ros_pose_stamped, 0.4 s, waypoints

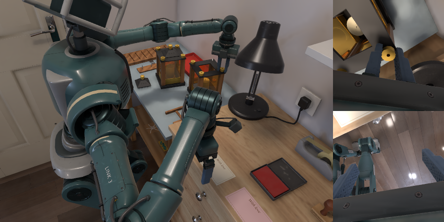R 269 -349 1033, 0 -1 -100, 0 -100 1, 110. L 610 153 962, 0 0 -100, 75 -66 0, 22. Base. Camera 64 -730 1597, 22 71 -67, 95 -30 0
right_pose: {position: {x: 0.2687, y: -0.3487, z: 1.0325}, orientation: {x: 1.000, y: 0.001, z: -0.002, w: 0.003}}
right_gripper: {position: 0.1100}
left_pose: {position: {x: 0.6097, y: 0.1531, z: 0.9616}, orientation: {x: 0.911, y: 0.412, z: -0.002, w: 0.002}}
left_gripper: {position: 0.0219}
base: {forward: 0.0000, left: 0.0000, turn_left: 0.000}

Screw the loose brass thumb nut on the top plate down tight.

right_pose: {position: {x: 0.2692, y: -0.3486, z: 1.0330}, orientation: {x: 1.000, y: 0.001, z: -0.002, w: 0.003}}
left_pose: {position: {x: 0.6099, y: 0.1528, z: 0.9616}, orientation: {x: 0.997, y: -0.073, z: -0.002, w: 0.001}}
left_gripper: {position: 0.0170}
